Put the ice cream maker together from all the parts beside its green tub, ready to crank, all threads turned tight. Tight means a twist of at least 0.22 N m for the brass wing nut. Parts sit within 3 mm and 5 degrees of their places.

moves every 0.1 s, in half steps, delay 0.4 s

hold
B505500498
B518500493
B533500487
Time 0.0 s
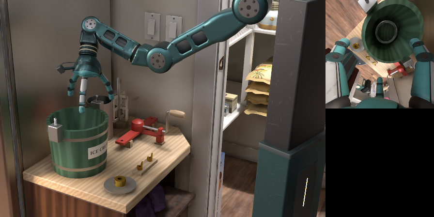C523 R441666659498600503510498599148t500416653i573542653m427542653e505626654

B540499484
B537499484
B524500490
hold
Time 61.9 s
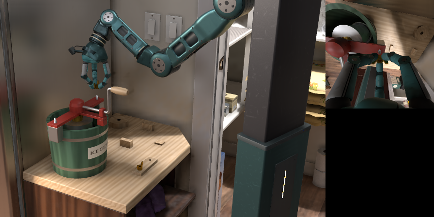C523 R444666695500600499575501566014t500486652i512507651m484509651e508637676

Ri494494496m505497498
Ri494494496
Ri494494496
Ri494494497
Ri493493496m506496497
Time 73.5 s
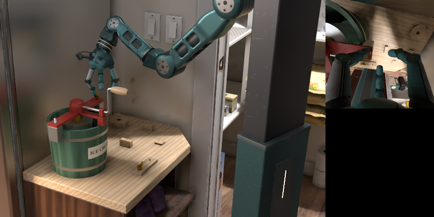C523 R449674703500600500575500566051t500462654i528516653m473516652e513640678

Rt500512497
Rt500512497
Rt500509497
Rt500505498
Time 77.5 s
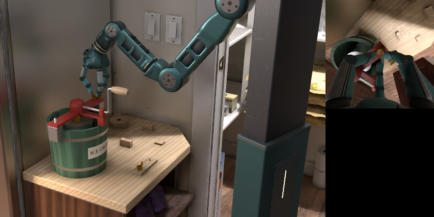C523 R445671692499600502599502486024t500479652i517510652m483510652e515647665

R501476501i486492495e501476499
Ri485492494
R499498499i491495496
hold
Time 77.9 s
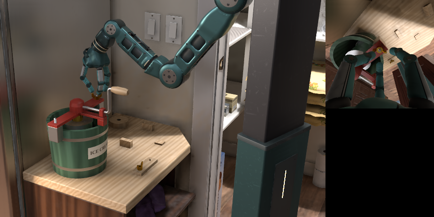C523 R445669691501600500599499485036t500479652i534519659m483510652e516642664

hold
hold
R494506508499488499500
R488514517494474497500
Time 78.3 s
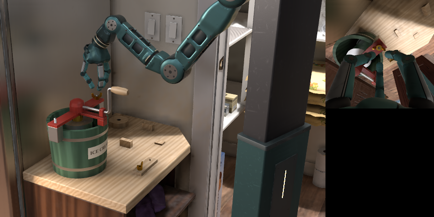C523 R446666692500600499599500485025t500480652i519511653m483510652e516639664

R484520521493468496500
R484520521493462496500
R490512512494444500500
R496502504497426503500
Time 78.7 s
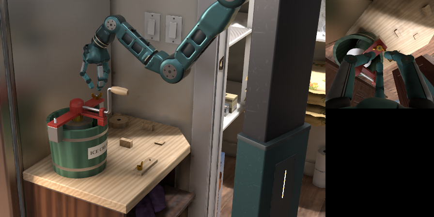C523 R445666692501600499599499489024t500479652i518510653m483510652e515638665

R501498499496418504500
R503500500496414504500
R501500501496412504500
R499500501496414504500
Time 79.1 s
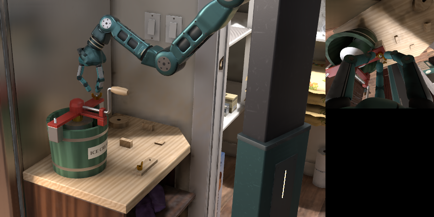C523 R442670696504600495598497520024t500479652i518510653m483510652e511633671

R499500501496414504500
R499502501497420506500
R499506499497440503500
R499514496499462501500
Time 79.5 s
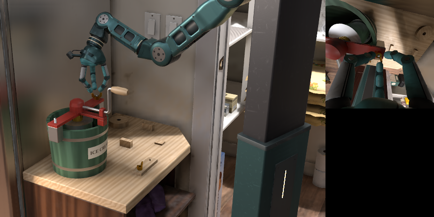C523 R443670696505600495567500574024t500479652i518510653m483510652e506626677

R499518499503480503500
R500518500504492504500
R500514500507506504500
R503510500508520506500
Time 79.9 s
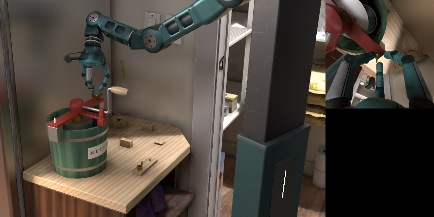C523 R442670696504600495517504599024t500479652i518510653m483510652e499616681

R503506500505534506500
R504502502503542503500
R503500503500546500500
R504500502500548500500t500501500
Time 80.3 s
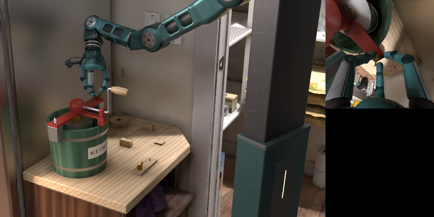C523 R442674696502600498509502600024t500479652i518510653m483510652e499617680

R503500500499548501500m499500501
R503500500499548501500t500504499
R503500497500548500500
R503502497500548500500t500506498
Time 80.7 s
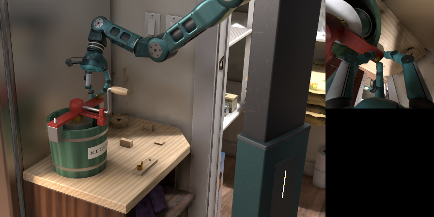C523 R443674696500600501537499593025t500478653i518510653m483510652e505625678

R500502497500542500500t500507498m498501501
R500502497500532500500t500508497
R497502497501520499500t500509497m497502501
Rt500510497
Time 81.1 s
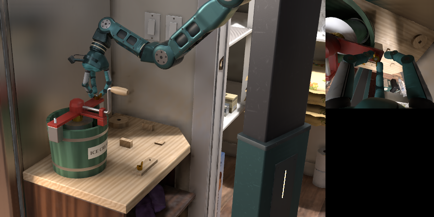C523 R444674697500600500566500575026t500476654i518510653m484509652e510631675

R494500497500504500500t500511496m496502501
Rt500512496
Rm496502501
Rt500512495
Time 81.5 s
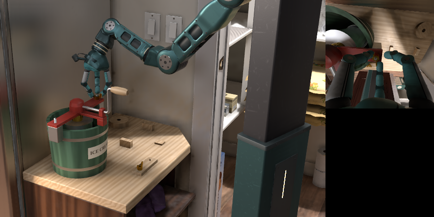C523 R445674697500600500581500559026t500475654i518510653m484509652e513634673

Rt500512495m496502501
Rt500513495
R497500497501494499500t500507495i504503500m491505500
R497500497501478499500t500500496i509505500m484509500
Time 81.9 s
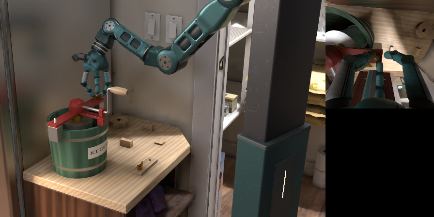C523 R444674697499600500581501559026t500477654i518510653m483510652e513634673

R497490497500474500500t500498496m483510500
R499468499500486500500t500495498m486508500
R513454505501496504500t500493502m498501500
R531450510505496512500t500493503m505497500
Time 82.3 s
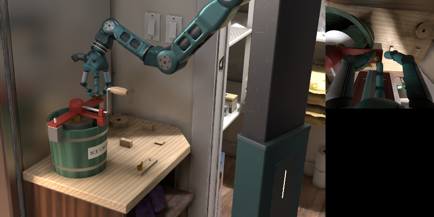C523 R444674697500600500579500561026t500478653i519511653m482510652e512633673

R553462516511492520500t500495503m507496500
R569480521513490526500
R580500518513488529500
R583514516515486527500
